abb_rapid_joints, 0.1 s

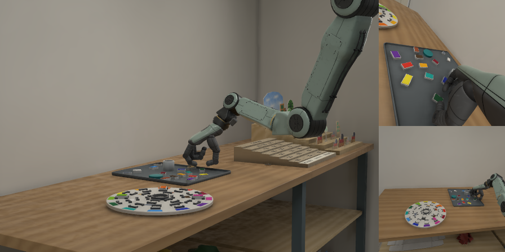R joints 17 20 83 29 -80 -50, 665 -71 22, 0 0 -100, 83 55 0, 17, tips 22 31 129, 23 81 131, 8 52 89, -13 48 80. Torso joints 681. Base. Camera -444 1566 364, 58 -81 -10, -82 -58 0
MoveAbsJ [17.5,20.4,83.3,28.5,-79.8,-50.1], vmax, fine, tool0;
g_MoveTo 16.6;
Set_thumb [22.4,31.1,128.8];
Set_index [22.9,81.3,130.6];
Set_middle [8.3,52.4,89.0];
Set_ring [-13.5,48.1,79.7];
Set_torso [680.7];
Set_base [0.0,0.0,0.0];

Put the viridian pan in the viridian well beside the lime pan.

MoveAbsJ [17.4,20.4,83.1,28.5,-79.5,-50.3], vmax, fine, tool0;
g_MoveTo 14.9;
Set_thumb [22.4,33.1,128.8];
Set_index [22.9,79.3,130.6];
Set_middle [8.3,52.5,88.3];
Set_ring [-13.5,48.1,79.8];
